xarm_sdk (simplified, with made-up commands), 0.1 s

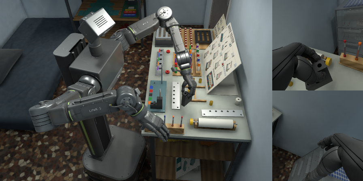R 466 -326 390, 0 0 -100, 100 0 0, 81, tips 13 -10 103, 18 89 104, 3 90 105, -11 90 102, -24 88 86. L 502 101 163, -16 -37 -92, -92 40 0, 16, tips 13 -23 104, 20 -52 105, 7 -53 105, -8 -36 47, -18 -35 43. Base. Camera 647 -832 1190, -30 62 -72, 93 36 -7
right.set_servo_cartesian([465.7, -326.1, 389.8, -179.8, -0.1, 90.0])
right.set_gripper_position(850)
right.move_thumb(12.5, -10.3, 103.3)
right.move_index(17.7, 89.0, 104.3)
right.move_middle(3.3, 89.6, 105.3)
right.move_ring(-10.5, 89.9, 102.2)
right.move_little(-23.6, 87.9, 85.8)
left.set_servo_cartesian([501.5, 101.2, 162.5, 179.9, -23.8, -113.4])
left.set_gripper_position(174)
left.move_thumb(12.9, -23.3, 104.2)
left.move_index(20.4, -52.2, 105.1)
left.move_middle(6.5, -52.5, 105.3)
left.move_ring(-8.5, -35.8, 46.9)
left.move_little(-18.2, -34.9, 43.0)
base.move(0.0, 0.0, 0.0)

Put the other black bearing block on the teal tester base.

right.set_servo_cartesian([465.7, -325.9, 389.9, -179.8, -0.1, 90.0])
left.set_servo_cartesian([508.0, 108.0, 180.0, 180.5, -24.0, -103.7])
left.set_gripper_position(18)
left.move_thumb(14.9, -47.9, 95.0)
left.move_index(17.7, -40.7, 101.0)
left.move_middle(5.0, -40.5, 100.0)
left.move_ring(-8.8, -35.1, 47.5)
left.move_little(-17.8, -34.9, 43.0)
base.move(-0.2, 0.2, 0.0)
